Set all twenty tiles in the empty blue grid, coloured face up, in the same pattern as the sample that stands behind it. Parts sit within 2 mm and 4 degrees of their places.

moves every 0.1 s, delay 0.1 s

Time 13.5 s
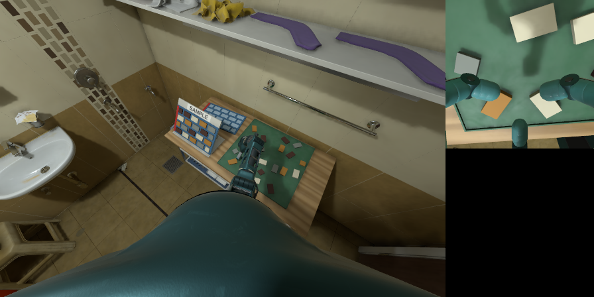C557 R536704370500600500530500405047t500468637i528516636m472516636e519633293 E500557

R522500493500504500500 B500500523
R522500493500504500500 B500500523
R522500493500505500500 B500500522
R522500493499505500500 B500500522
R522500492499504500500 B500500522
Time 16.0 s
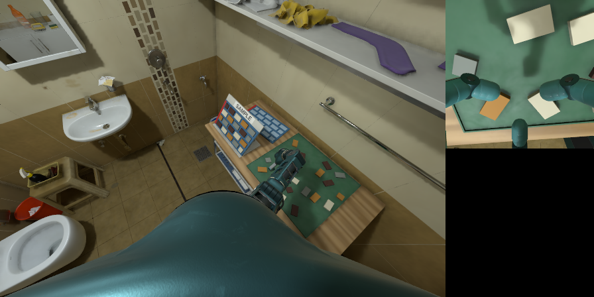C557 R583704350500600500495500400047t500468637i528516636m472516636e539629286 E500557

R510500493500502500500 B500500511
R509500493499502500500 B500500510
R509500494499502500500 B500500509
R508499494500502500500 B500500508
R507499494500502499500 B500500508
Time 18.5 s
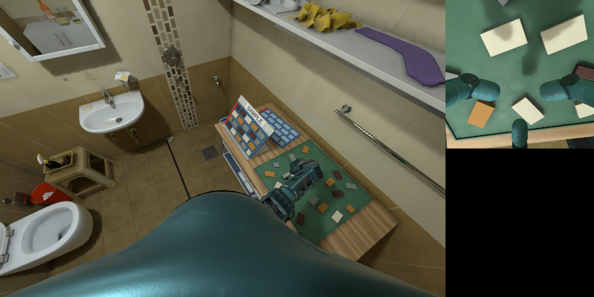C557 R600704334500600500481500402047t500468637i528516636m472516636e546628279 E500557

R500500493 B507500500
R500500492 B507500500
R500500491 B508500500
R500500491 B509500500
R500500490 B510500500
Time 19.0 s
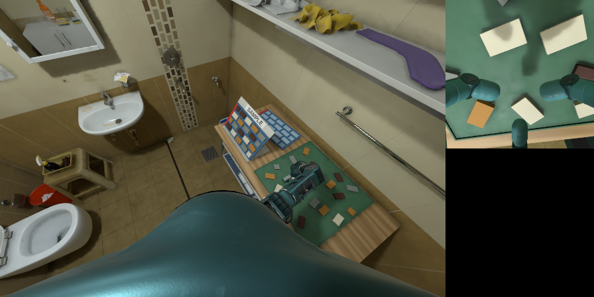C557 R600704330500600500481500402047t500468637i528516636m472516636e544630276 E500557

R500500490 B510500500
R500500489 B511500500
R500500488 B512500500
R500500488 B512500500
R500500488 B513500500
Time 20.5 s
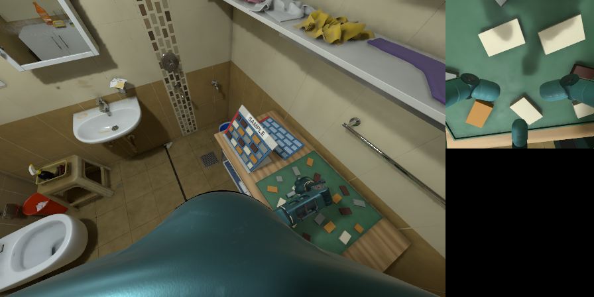C557 R601704309500600500481500402047t500468637i528516636m472516636e538638264 E500557

R500500483 B517500500
R500500483 B517500500
R500500482 B517500500
R500500482 B518500500
R500500482 B518500500
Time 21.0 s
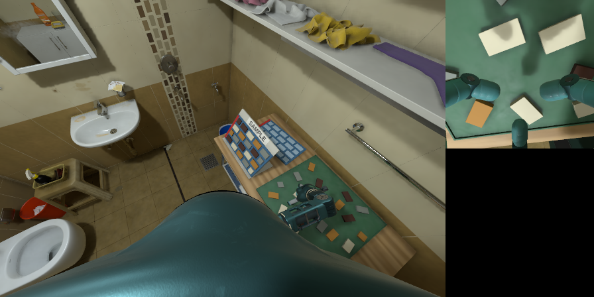C557 R601704300500600500481500402047t500468637i528516636m472516636e535640260 E500557

R500500482 B518500500
R500500482 B518500500
R500500482 B518500500
R500500482 B518500500
R500500481 B518500500
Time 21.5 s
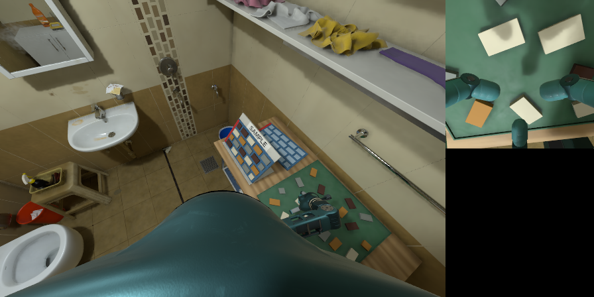C557 R601704290500600500481500402047t500468637i528516636m472516636e534641256 E500557

R500500481 B518500500
R500500482 B518500500
R500500482 B518500500
R500500483 B517500500
R500500483 B517500500
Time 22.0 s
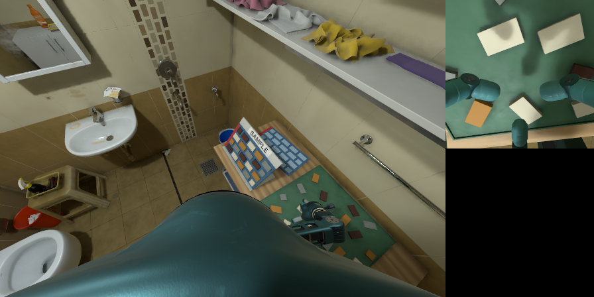C557 R601704280500600500481500402047t500468637i528516636m472516636e532642252 E500557

R500500482 B517500500
R500500482 B517500500
R499500483 B517500500
R500500484 B517500500
R500500484 B516500500
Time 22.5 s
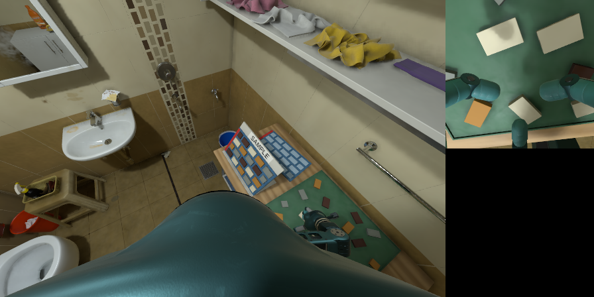C557 R601704271500600500481500402047t500468637i528516636m472516636e532642249 E500557

R500500484 B515500500
R500500484 B515500500
R499500485 B515500500
R500500486 B514500500
R500500486 B514500500
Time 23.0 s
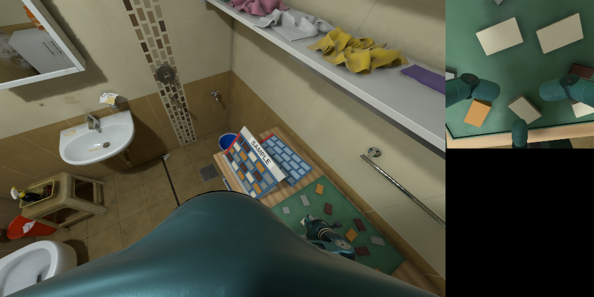C557 R601704263500600500481500402047t500468637i528516636m472516636e531642247 E500557

R500500486 B514500500
R500500487 B513500500
R500500488 B512500500
R500500488 B512500500
R500500488 B511500500
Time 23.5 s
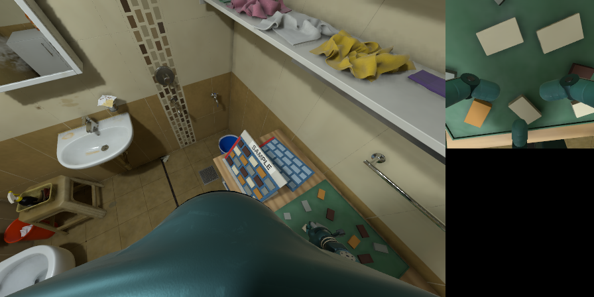C557 R601704255500600500481500402047t500468637i528516636m472516636e532642244 E500557

R500500489 B511500500
R500500490 B510500500
R500500491 B509500500
R500499491 B509500500
R500499491 B508500500
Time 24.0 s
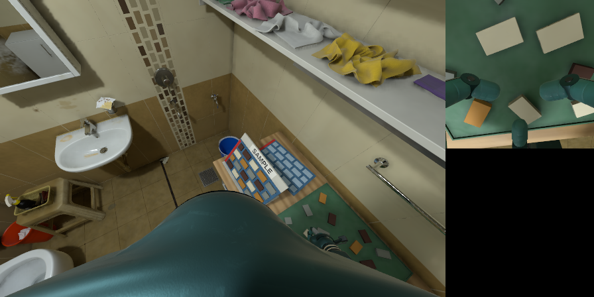C557 R601704250500600500481500402047t500468637i528516636m472516636e532642242 E500557

R500500492 B507500500
R500500493 B507500500
R500500494 B506500500
R500500495 B505500500
R500500495 B505500500
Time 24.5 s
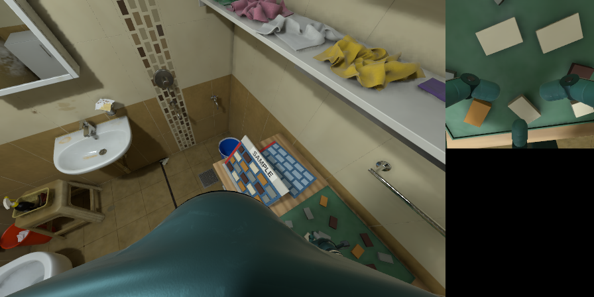C557 R601704246500600500481500402047t500468637i528516636m472516636e533641241 E500557

R500500496 B504500500
R500500497 B503500500
hold
R500500498 B502500500
hold
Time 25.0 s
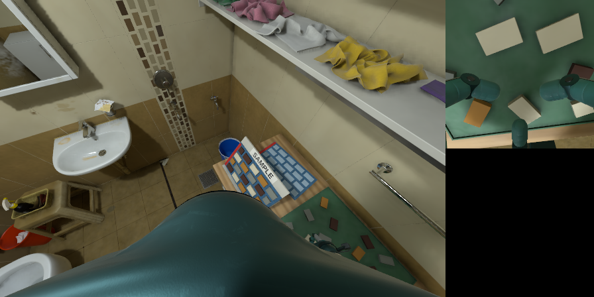C557 R601704244500600500481500402047t500468637i528516636m472516636e533641240 E500557

R499500503
R499500506 B500500499
R500500506 B500500498
B500500497
R500500501 B500500496
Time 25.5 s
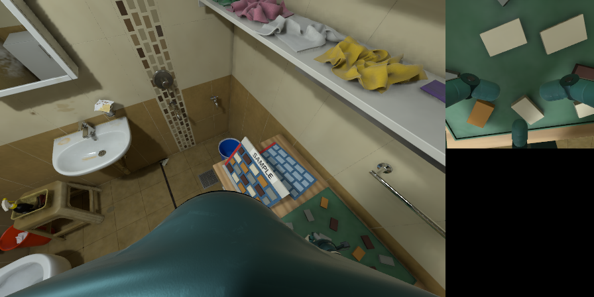C557 R601704246500600500481500402047t500468637i528516636m472516636e533641241 E500557

R499500501500499500500 B500500494
R499500503 B500500494
R499500504500499500500 B500500493
R499500504500499500500 B500500492
R499500504500499500500 B500500491
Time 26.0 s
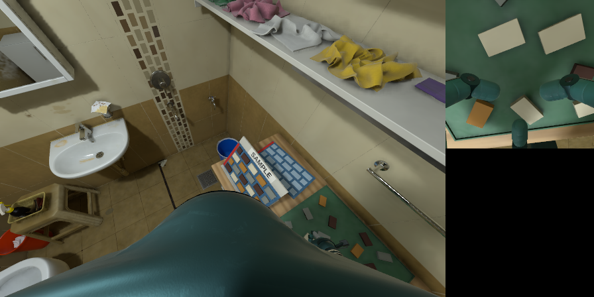C557 R601704247500600500482500402047t500468637i528516636m472516636e533642242 E500557

R499500505500498500500 B500500491
R499499506500498500500 B500500490
R499499507500498500500 B500500489
R499500507500498500500 B500500488
R498500507500498500500 B500500487
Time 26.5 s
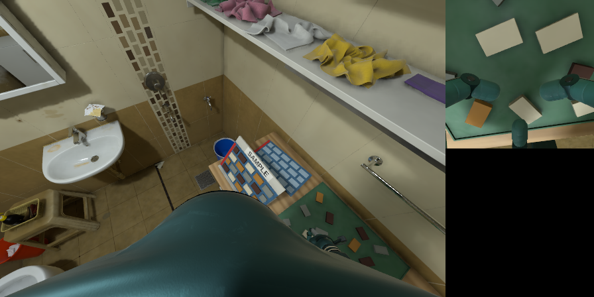C557 R600704250500600500485500401047t500468637i528516636m472516636e532642243 E500557

R498500508500498500500 B500500486
R498500508500498500500 B500500486
R498500509500497500500 B500500485
R497500510500497500500 B500500484
R497500510500497500500 B500500483
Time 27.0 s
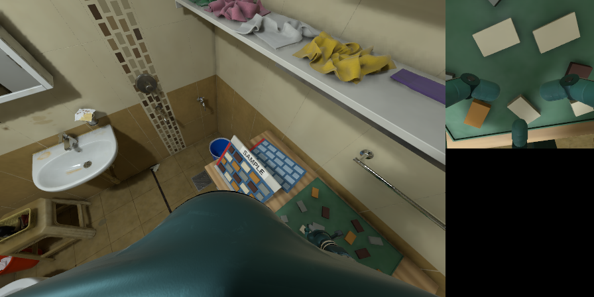C557 R599704254500600500489500401047t500468637i528516636m472516636e532642244 E500557

R497500510500497500500 B500500483
R496500511500497500500 B500500482
R496500512500497500500 B500500481
R496500512501496500500 B500500480
R496500512501496500500 B500500480
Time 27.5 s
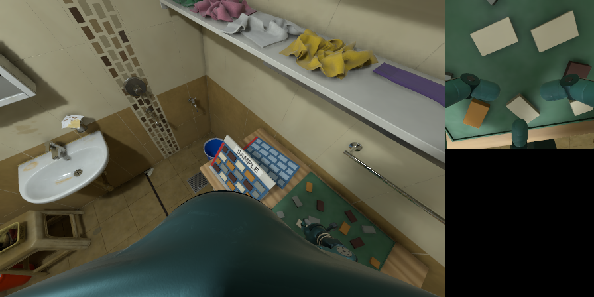C557 R597704259500600499494499400047t500468637i528516636m472516636e531643246 E500557

R496500512500496500500 B500500480
R495500513500496500500 B500500479
R495500513500496500500 B500500478
R494500514500496500500 B500500478
R494500514500496500500 B500500477
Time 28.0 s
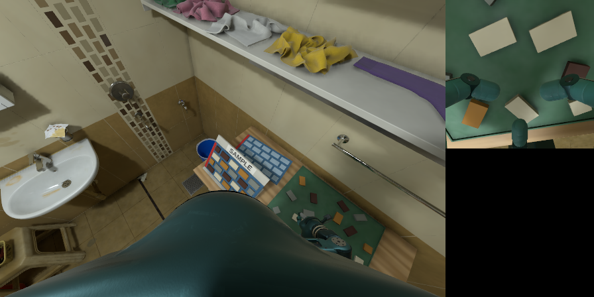C557 R595704266500600500502500400047t500468637i528516636m472516636e529643248 E500557

R493500514500496500500 B500500477
R493500514500496500500 B500500476
R493500514501495500500 B500500476
R493500514501495500500 B500500476
R492500515500495500500 B500500476
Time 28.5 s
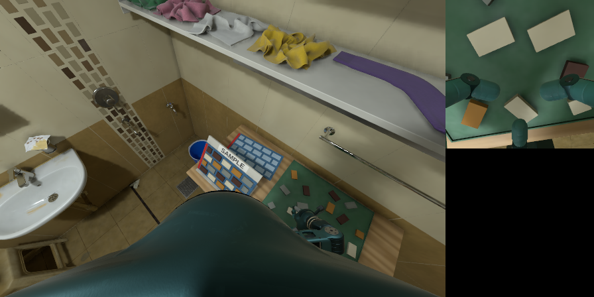C557 R591704274500600500510500401047t500468637i528516636m472516636e527644250 E500557

R492500515500495500500 B500500475
R491500515500495500500 B500500474
R491500514500495500500 B500500474
R490500514500495500500 B500500475
R490499515500495500500 B500500475
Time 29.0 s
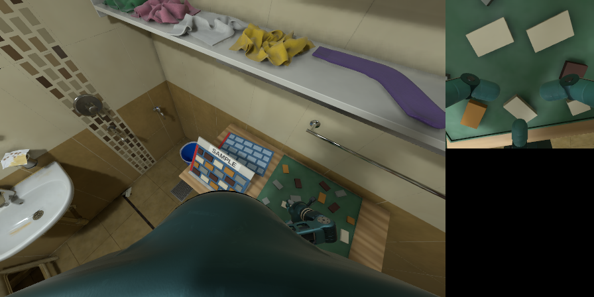C557 R587704281500600500520500402047t500468637i528516636m472516636e525644252 E500557

R490499515500495501500 B500500474
R490500515501495501500 B500500474
R490500514501495500500 B500500474
R489500514500495500500 B500500474
R488500514500495500500 B500500474
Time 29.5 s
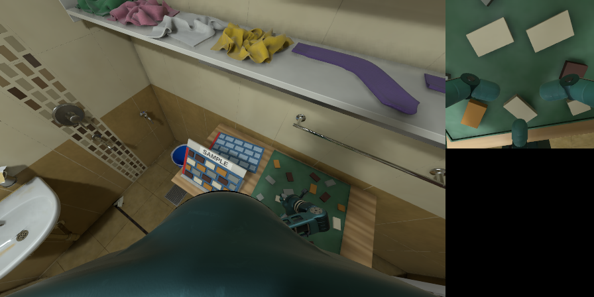C557 R581704289500600500529500404047t500468637i528516636m472516636e523645254 E500557

R488500514500495500500 B500500475
R488500513500495500500 B500500475
R488500513500495500500 B500500474
R488500513500495500500 B500500474
R488500513501495500500 B500500475
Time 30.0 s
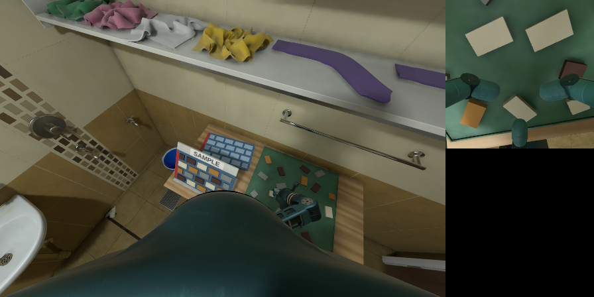C557 R575704296500600500537499407047t500468637i528516636m472516636e520645255 E500557

R487500512501495500500 B500500475
R487500512500495501500 B500500475
R487500512500495501500 B500500476
R488500511500495500500 B500500476
R487500511500495500500 B500500477
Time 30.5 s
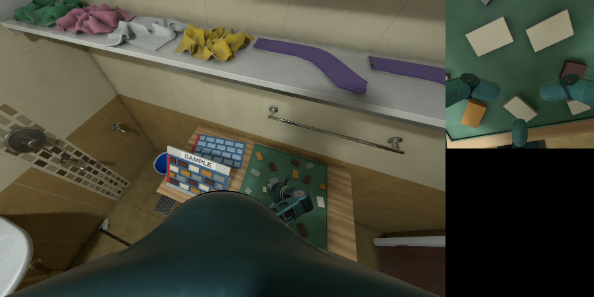C557 R568704303500600500546500411047t500468637i528516636m472516636e518645256 E500557

R487500511500495500500 B500500477
R487500510500496500500 B500500477
R488500509500496500500 B500500477
R487500509501495500500 B500500478
R487500509501495500500 B500500479
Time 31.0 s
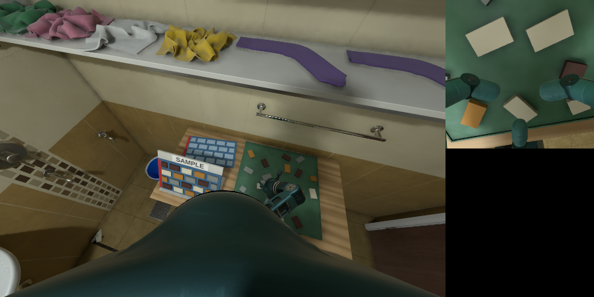C557 R562704309500600499553499415047t500468637i528516636m472516636e516646257 E500557

R487500509500496500500 B500500480
R488500509500496501500 B500500480
R488500508500496501500 B500500481
R488500507500496500500 B500500481
R488500506500496500500 B500500482
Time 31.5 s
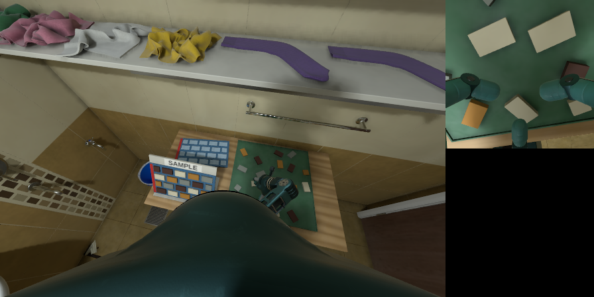C557 R555704313500600500560500420047t500468637i528516636m472516636e514646257 E500557

R489499506500496500500 B500500483
R489499506500497500500 B500500484
R489500506500497500500 B500500484
R490500506501497500500 B500500484
R491500505501497500500 B500500485
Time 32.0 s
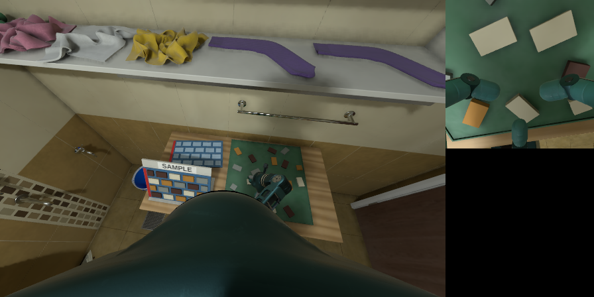C557 R549704316500600500565499424047t500468637i528516636m472516636e513646257 E500557

R491500505500497500500 B500500487
R490500505500497500500 B500500488
R491500504500497501500 B500500488
R492500503500497501500 B500500489
R493500503500497500500 B500500490
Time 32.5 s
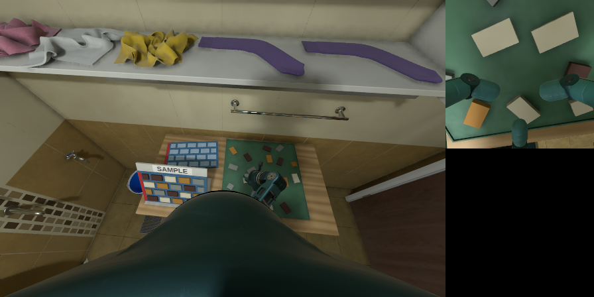C557 R544704319500600500569500428047t500468637i528516636m472516636e511646257 E500557

R493500503 B500500491
R493500503500498500500 B500500491
R494500503500498500500 B500500492
R495500502500498500500 B500500493
R495500502 B500500495
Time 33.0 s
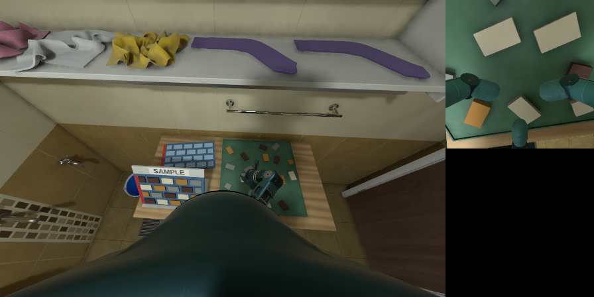C557 R540704320500600500572500431047t500468637i528516636m472516636e510646257 E500557

R495500502500499500500 B500500496
R496500502500499500500 B500500496
R497500501
R498500501500499500500 B500500498
R498500501
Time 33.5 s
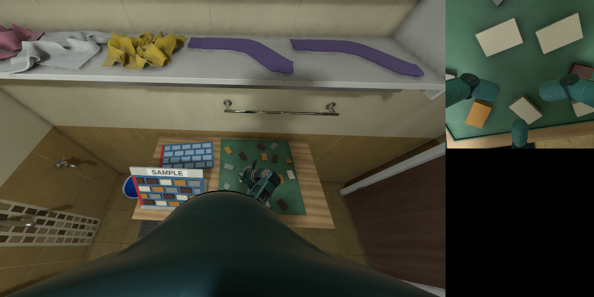C557 R538704321500600500574500432047t500468637i528516636m472516636e510647257 E500557

R498500501
R498500501
hold
hold
hold
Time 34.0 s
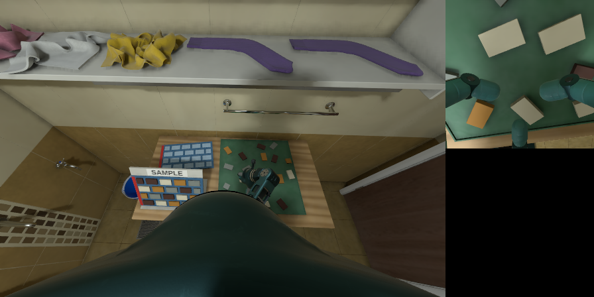C557 R537704322500600500574500433047t500468637i528516636m472516636e510647257 E500557

R503501498500503500500
R506503495500507500500
R509505492500511500500
R512506490500515500500
R514506488500517500500
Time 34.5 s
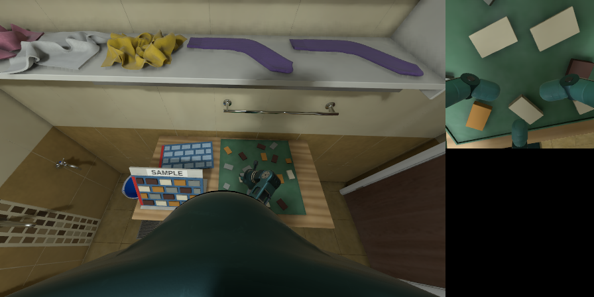C557 R539705320500600500568500426047t500468637i528516636m472516636e509647256 E500557

R515506487500518500500
R515505487500518500500
R515505487500518499500
R515505487500518499500
R515505487500518500500
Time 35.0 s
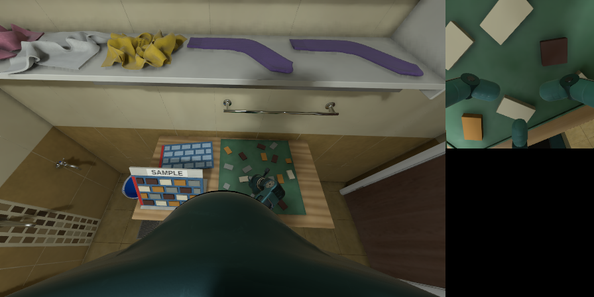C557 R547708313500600500540500409047t500468637i528516636m472516636e507647252 E500557

R515504487500518500500
R515503487500518499500
R515503487500518499500
R515504487500518500500
R515505487500518500500
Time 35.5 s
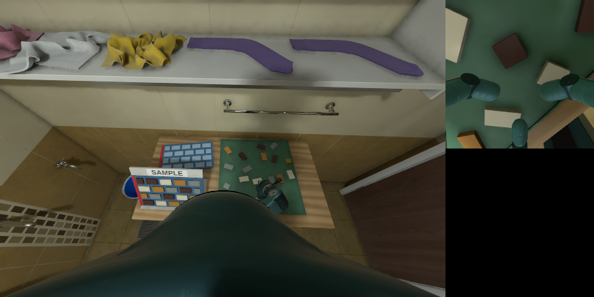C557 R554710307500600500511500401047t500468637i528516636m472516636e504647249 E500557

R515505488500518499500
R513505489500516499500
R511504491500514500500
R508503493500510500500
R505502496500506500500
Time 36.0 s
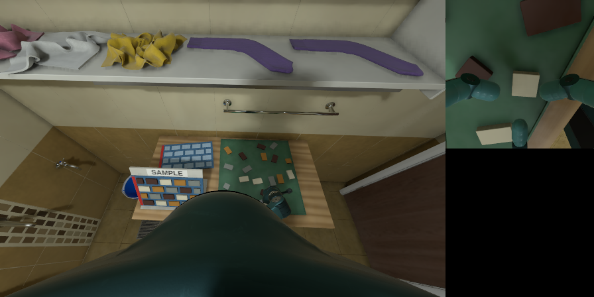C557 R563713300500600500477500403047t500468637i528516636m472516636e503647248 E500557

hold
hold
hold
R500501500
R500503500499500499500
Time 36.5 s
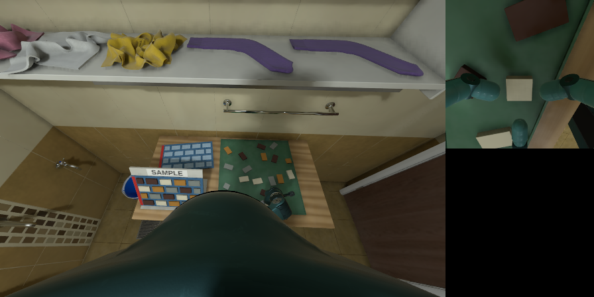C557 R564713299500600500472500404047t500468637i528516636m472516636e503647248 E500557

R500504501
R500505501
R500506500
R500506500
R500505500
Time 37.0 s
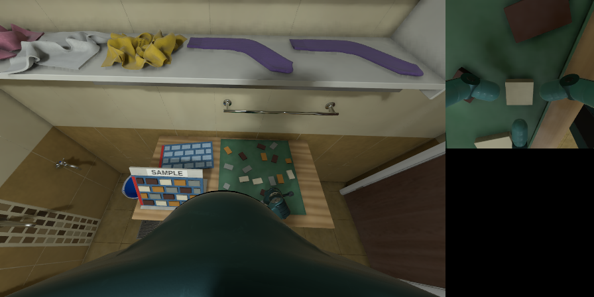C557 R564716299500600499472499404047t500468637i528516636m472516636e503647248 E500557

R500506500
R500506500
R501505500
R500506500
R500506500
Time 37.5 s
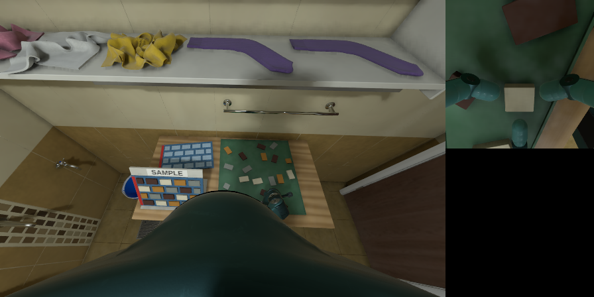C557 R564718300500600499472500404047t500468637i528516636m472516636e504647248 E500557

R500505500
R500504500
R500503500
R500502500
R500502500
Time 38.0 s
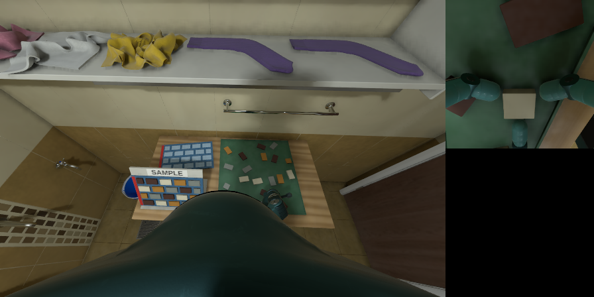C557 R564721299500600499472500404047t500468637i528516636m472516636e504647249 E500557

R500503500
R500503500
R500503500
R500500500m500500501
hold
